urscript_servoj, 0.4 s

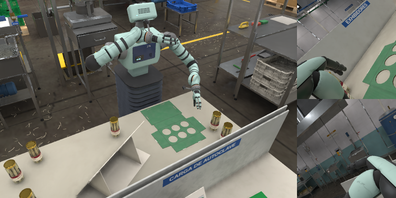R joints 91 64 -40 125 -146 63 -56, 442 -13 607, 21 97 -14, 97 -20 9, 81, tips 13 -10 103, 18 89 104, 3 90 105. L joints 20 41 -28 110 31 -42 37, 525 168 112, 45 -21 -87, -79 37 -50, 81, tips 13 10 103, 18 -89 104, 3 -90 105. Torso joints 291. Base. Camera 1389 -705 1088, -69 39 -61, 50 87 0
servoj([1.5802, 1.1208, -0.6985, 2.1879, -2.5411, 1.0941, -0.9695]) # right
rq_move(0) # right
set_thumb([0.013, -0.010, 0.103]) # right
set_index([0.018, 0.089, 0.104]) # right
set_middle([0.003, 0.090, 0.105]) # right
servoj([0.3455, 0.7183, -0.4878, 1.9234, 0.5334, -0.7407, 0.6504]) # left
rq_move(0) # left
set_thumb([0.013, 0.010, 0.103]) # left
set_index([0.018, -0.089, 0.104]) # left
set_middle([0.003, -0.090, 0.105]) # left
set_torso([0.291])
set_base([0.000, 0.000, 0.0000])

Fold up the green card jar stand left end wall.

servoj([1.5731, 1.1138, -0.6968, 2.1783, -2.5049, 1.0838, -0.9768]) # right
servoj([0.3452, 0.7190, -0.4872, 1.9250, 0.5345, -0.7421, 0.6513]) # left
set_middle([0.003, -0.089, 0.105]) # left
set_base([0.000, 0.000, -0.0001])
